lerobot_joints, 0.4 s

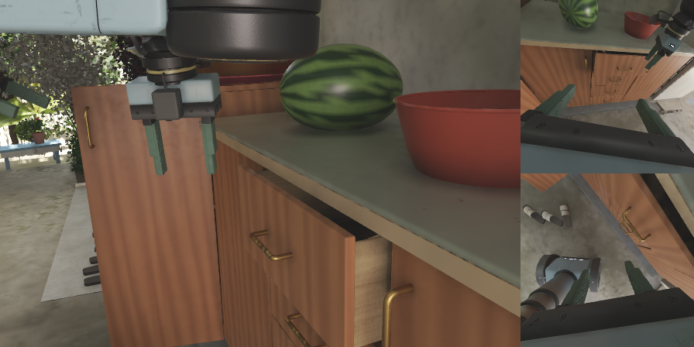R joints 46 83 -46 136 -97 87 34, 316 -337 225, 14 4 -99, 30 -96 1, 62. L joints 67 46 -75 143 43 -50 -139, 343 -4 303, 40 -78 -48, -89 -45 -1, 110. Torso joints 203. Camera -181 -681 367, 88 40 -26, 41 -91 -4
{"right_j1.pos": 46.5, "right_j2.pos": 83.4, "right_j3.pos": -45.6, "right_j4.pos": 136.3, "right_j5.pos": -97.5, "right_j6.pos": 87.2, "right_j7.pos": 33.7, "right_grip.pos": 56, "left_j1.pos": 67.3, "left_j2.pos": 46.4, "left_j3.pos": -75.1, "left_j4.pos": 143.0, "left_j5.pos": 42.7, "left_j6.pos": -49.5, "left_j7.pos": -139.4, "left_grip.pos": 100, "t1.pos": 203.0}

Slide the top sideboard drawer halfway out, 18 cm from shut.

{"right_j1.pos": 45.1, "right_j2.pos": 65.8, "right_j3.pos": -61.1, "right_j4.pos": 130.6, "right_j5.pos": -124.6, "right_j6.pos": 105.0, "right_j7.pos": 36.9, "right_grip.pos": 37, "left_j1.pos": 67.4, "left_j2.pos": 46.4, "left_j3.pos": -75.0, "left_j4.pos": 143.0, "left_j5.pos": 42.8, "left_j6.pos": -49.5, "left_j7.pos": -139.4, "left_grip.pos": 100, "t1.pos": 202.5}
